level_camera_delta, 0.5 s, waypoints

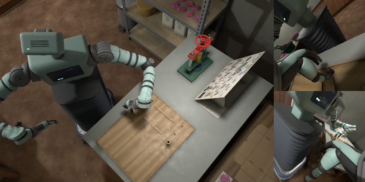R -608 1300 436, -8 96 26, 86 -7 51, 81, tips 13 -10 103, 18 89 104, 3 90 105. L -115 1369 572, 0 100 0, 96 0 -27, 40, tips 13 -13 105, 18 -66 106, 3 -66 105. Base. Camera 1447, -5 89 45, 100 6 0

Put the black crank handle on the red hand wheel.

R500500500 L502502500500500500501t500500500i500501500m500500500 B500500500
